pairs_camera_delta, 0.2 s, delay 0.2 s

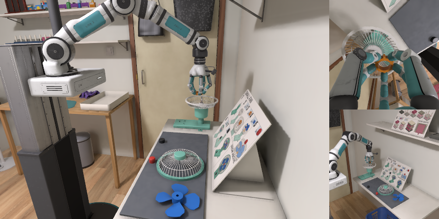R 187 -97 1109, 3 94 33, -96 -7 29, 39, tips 0 -25 145, 24 -7 145, 17 21 146, -18 25 147, -24 -9 145. Base. Camera 1405, -3 -94 -33

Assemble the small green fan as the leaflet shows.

position x=+22 y=+16 z=+43 rotation rx=-0.4 ry=-16.1 rz=-5.8 grip=-15 thumb thumb_x=+0 thumb_y=+7 thumb_z=-3 index index_x=-15 index_y=-1 index_z=-6 middle middle_x=-17 middle_y=-6 middle_z=-7 ring ring_x=+14 ring_y=-18 ring_z=-11 little little_x=+11 little_y=+13 little_z=-7
